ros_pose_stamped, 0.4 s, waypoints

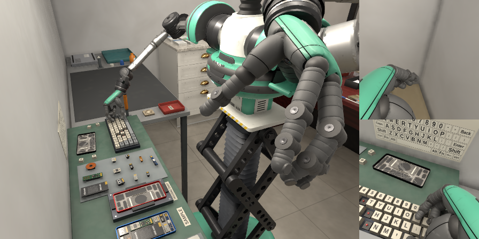R 391 -422 44, -7 44 -90, 100 -3 -9, 17, tips 15 21 124, 17 64 123, 6 43 74, -10 40 66, -22 39 59. L 374 500 499, 73 6 -68, 4 -100 -4, 96, tips 15 12 123, 21 -106 124, 4 -106 125, -13 -107 122, -28 -104 102. Base. Camera 504 666 626, -33 -81 -49, -92 38 -2
right_pose: {position: {x: 0.3909, y: -0.4218, z: 0.0439}, orientation: {x: -0.705, y: -0.671, z: -0.129, w: 0.188}}
right_gripper: {position: 0.0174}
right_thumb: {thumb_x: 0.0149, thumb_y: 0.0210, thumb_z: 0.1243}
right_index: {index_x: 0.0167, index_y: 0.0637, index_z: 0.1227}
right_middle: {middle_x: 0.0058, middle_y: 0.0431, middle_z: 0.0739}
right_ring: {ring_x: -0.0099, ring_y: 0.0399, ring_z: 0.0662}
right_little: {little_x: -0.0216, little_y: 0.0387, little_z: 0.0595}
left_pose: {position: {x: 0.3737, y: 0.4996, z: 0.4993}, orientation: {x: -0.916, y: -0.010, z: -0.399, w: 0.027}}
left_gripper: {position: 0.0960}
left_thumb: {thumb_x: 0.0150, thumb_y: 0.0120, thumb_z: 0.1231}
left_index: {index_x: 0.0211, index_y: -0.1056, index_z: 0.1242}
left_middle: {middle_x: 0.0039, middle_y: -0.1062, middle_z: 0.1253}
left_ring: {ring_x: -0.0126, ring_y: -0.1069, ring_z: 0.1215}
left_little: {little_x: -0.0282, little_y: -0.1044, little_z: 0.1022}
base: {forward: 0.0000, left: 0.0000, turn_left: 0.000}

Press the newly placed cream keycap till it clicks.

right_pose: {position: {x: 0.3824, y: -0.4206, z: 0.0404}, orientation: {x: -0.710, y: -0.665, z: -0.118, w: 0.200}}
right_gripper: {position: 0.0278}
right_thumb: {thumb_x: 0.0150, thumb_y: 0.0209, thumb_z: 0.1243}
right_index: {index_x: 0.0115, index_y: 0.0849, index_z: 0.1263}
right_middle: {middle_x: 0.0058, middle_y: 0.0434, middle_z: 0.0733}
right_ring: {ring_x: -0.0099, ring_y: 0.0400, ring_z: 0.0654}
right_little: {little_x: -0.0214, little_y: 0.0387, little_z: 0.0595}
left_pose: {position: {x: 0.3763, y: 0.4966, z: 0.5002}, orientation: {x: -0.917, y: -0.009, z: -0.398, w: 0.029}}
base: {forward: -0.0001, left: 0.0000, turn_left: 0.000}
